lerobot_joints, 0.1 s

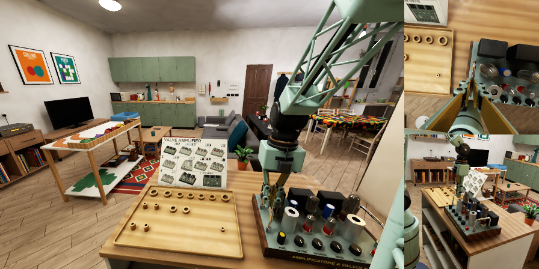R joints 27 2 133 0 45 -1, 412 -194 1050, 0 0 -100, -43 -90 0, 8. Torso joints 15. Base. Head -17 20. Camera 69 183 1485, 90 -27 -34, -29 -96 0
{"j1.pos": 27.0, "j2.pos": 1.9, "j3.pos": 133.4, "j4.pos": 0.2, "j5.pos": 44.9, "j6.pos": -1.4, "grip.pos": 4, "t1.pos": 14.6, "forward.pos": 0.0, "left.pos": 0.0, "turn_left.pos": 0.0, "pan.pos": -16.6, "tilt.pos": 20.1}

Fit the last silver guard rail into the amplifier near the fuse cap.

{"j1.pos": 27.0, "j2.pos": 2.2, "j3.pos": 134.0, "j4.pos": 0.2, "j5.pos": 43.8, "j6.pos": -1.4, "grip.pos": 0, "t1.pos": 14.7, "forward.pos": 0.0, "left.pos": 0.0, "turn_left.pos": 0.0, "pan.pos": -16.6, "tilt.pos": 20.1}
